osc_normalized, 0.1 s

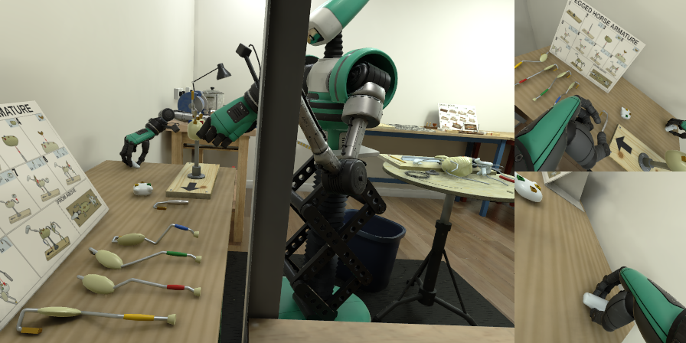R 701 -196 869, 21 -3 -98, 84 52 17, 21, tips 15 26 124, 23 61 125, 7 63 125, -10 40 59, -21 40 53. L 494 284 1063, 16 -81 -57, -82 -43 38, 7, tips 17 -31 106, 18 -63 108, 7 -44 74, -10 -40 66, -21 -39 59. Base. Camera 632 1069 1190, -31 -92 -26, -95 30 7

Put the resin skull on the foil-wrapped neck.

[0.002, 0.002, 0.025, 0.000, 0.000, 0.000, 0.88, 0.000, 0.000, 0.000, 0.000, 0.000, 0.000, 0.000, 0.000, 0.000, 0.000, 0.000, 0.000, 0.000, 0.000, 0.000, 0.000, 0.000, 0.000, 0.000, 0.000, 0.000, 0.85, 0.000, 0.000, 0.000, 0.000, 0.000, 0.000, 0.000, 0.000, 0.000, 0.000, 0.000, 0.000, 0.000, 0.000, 0.000, 0.000, 0.000, 0.000]
